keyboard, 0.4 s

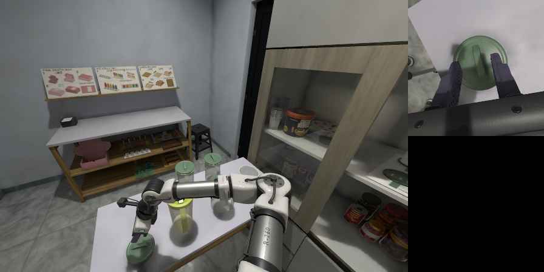R -258 591 319, -44 90 -9, -21 -1 98, 38. Base. Head 14 29. Camera 1472, 0 48 88, 100 0 0

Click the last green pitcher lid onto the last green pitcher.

> a5 f62 s2 q2
